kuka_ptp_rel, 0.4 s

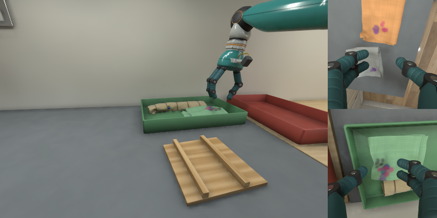R joints 93 50 -52 54 84 -93 -74, 650 -256 88, -1 15 -99, -10 98 15, 50, tips 0 -35 146, 12 33 147, -12 33 147. L joints 100 121 -85 120 -78 72 -157, 374 475 148, 11 1 -99, -99 -5 -11, 46, tips 0 32 145, 12 -31 147, -12 -31 147. Torso joints 415. Base. Head -5 20. Camera 193 -8 206, 94 -8 -34, -9 -100 0

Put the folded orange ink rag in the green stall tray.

R: PTP_REL {A1 0.55, A2 5.20, A3 3.39, A4 0.42, A5 3.36, A6 -4.12, A7 -3.27}
R: GRIP(59.9)
L: PTP_REL {A1 -2.65, A2 -1.55, A3 -1.41, A4 5.84, A5 -4.16, A6 -4.73, A7 5.60}
L: GRIP(46.1)
